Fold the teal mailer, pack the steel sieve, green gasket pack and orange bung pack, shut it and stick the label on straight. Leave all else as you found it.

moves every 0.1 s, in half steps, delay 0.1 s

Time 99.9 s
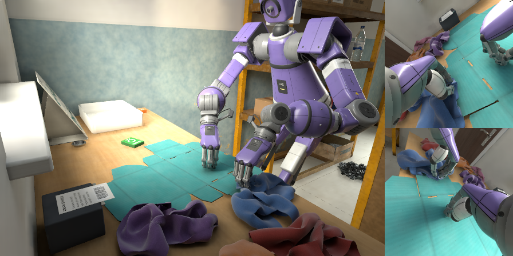C519 R519600441500600496497496400000t513547622i521548624m504549624r487551622e530555539 L541598412499600500574500568005t517464621i520445623m504444623r488442622e633555440

Lt501479492i500512496m501507498r500504500
Li500513495m500506498r500504500
Lt501478491i499514495m500507498
Lt501477491m500507498r500503500
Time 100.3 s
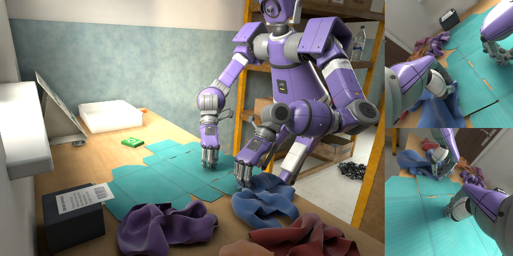C519 R519600441500600496497496400000t513547622i521548624m504549624r487551622e530555539 L541598412499600500574500568002t517463622i521445624m504447623r487447622e633555440

Lt501476490i499515494m500508497r500503500
L498510498500500498500i500516494m500508497
Lt502475490r500503500
Lt501474489i499517493m501508497
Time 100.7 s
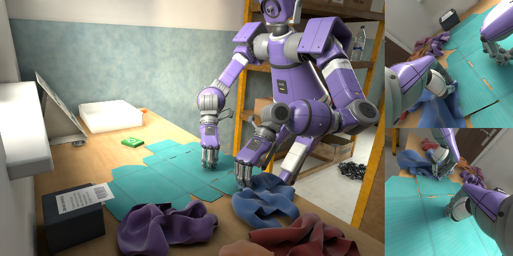C519 R519600441500600496497496400000t513547622i521548624m504549624r487551622e530555539 L541598412500600500574500568001t518464623i524447625m504449624r487450622e633555440

Lm501509497r500502499
Lt501472488r500502499
Lt501472488i497517493
Lm501509496
Li498518492
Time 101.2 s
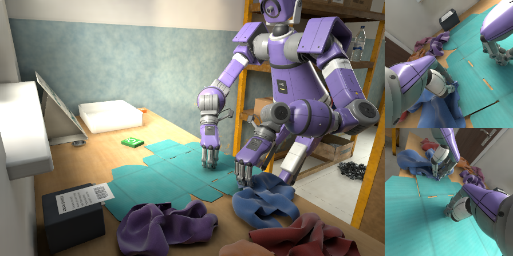C519 R519600441500600496497496400000t513547622i521548624m504549624r487551622e530555539 L541598412500600500574500568001t517464623i519447625m504450625r487452621e633555440

Lt502471488i500519492m501509496
hold
Lt501470487
Li497519491m500510495
hold
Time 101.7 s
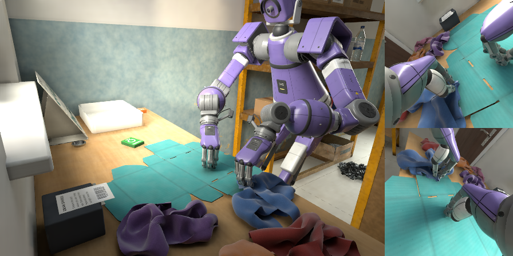C519 R519600441500600496497496400000t513547622i521548624m504549624r487551622e530555539 L541598412500600500574500568001t518465624i523448626m505450625r487453621e633555440

Lt501469486i497519491
hold
hold
hold
L499502496
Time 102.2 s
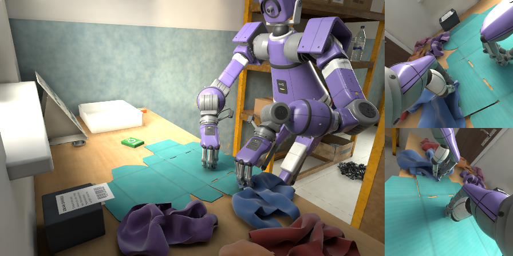C519 R519600441500600496497496400000t513547622i521548624m504549624r487551622e530555539 L541598412500600500574500568000t518465624i521448626m506451625r487453621e633555440

L499494496
L501488494
L501484494
hold
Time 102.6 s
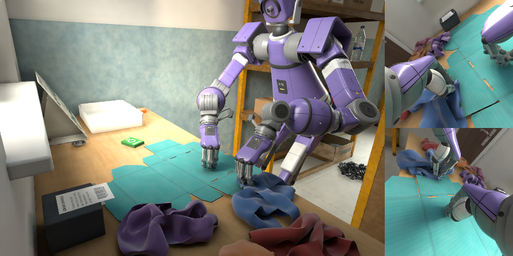C519 R519600441500600497497497400000t513547622i521548624m504549624r487551622e530555539 L541596412500600500574500568000t518464624i521448626m506450626r487453621e634554439

hold
L498502498
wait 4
L497502496
L501500494
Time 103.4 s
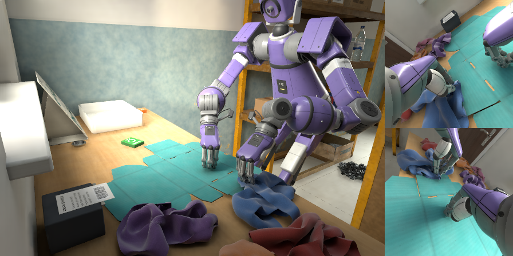C519 R519600441500600497497497400000t513547622i521548624m504549624r487551622e530555539 L541595412500600500574500568000t518464624i521448626m506450626r487453621e634554439

L503496491
L503494491
L503494491
L502494490
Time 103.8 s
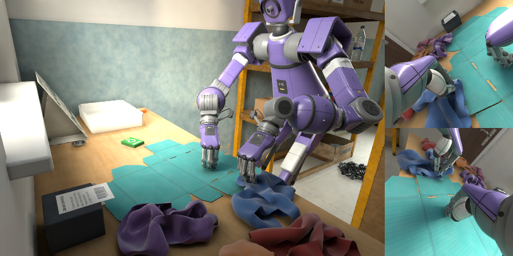C519 R519600441500600497497497400000t513547622i521548624m504549624r487551622e530555539 L542593410500600500574500568000t518464624i521448626m506450626r487453621e635553438

L502496490
L502496490
L505496491
L505494491
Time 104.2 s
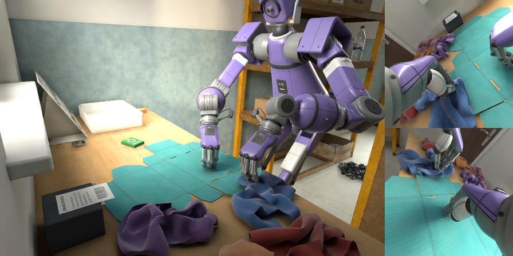C519 R519600441500600497497497400000t513547622i521548624m504549624r487551622e530555539 L544591409500600500574500568000t518464624i521448626m506450626r487453621e635552438

L503496491
L503496491
L504496489
L504496489
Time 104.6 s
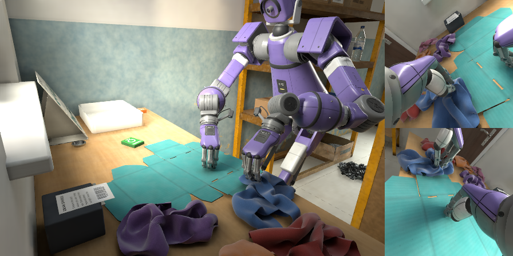C519 R519600441500600497497497400000t513547622i521548624m504549624r487551622e530555539 L545590407500600500574500568000t518464624i521448626m506450626r487453621e636550437

L502498490
L502498490
L504500489
L506500487
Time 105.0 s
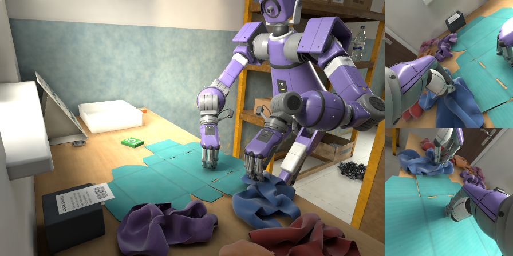C519 R519600441500600497497497400000t513547622i521548624m504549624r487551622e530555539 L546589406500600500574500568000t518464624i521448626m506450626r487453621e637549436

L506502487
L504502487
L504504489
L504504489
